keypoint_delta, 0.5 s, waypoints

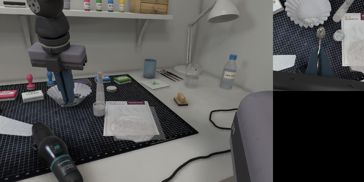R -190 259 525, 0 96 29, 100 1 -5, 6. Camera 356, 2 40 92, 100 -5 0

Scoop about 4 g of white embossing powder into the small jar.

R511552448569484532551483513
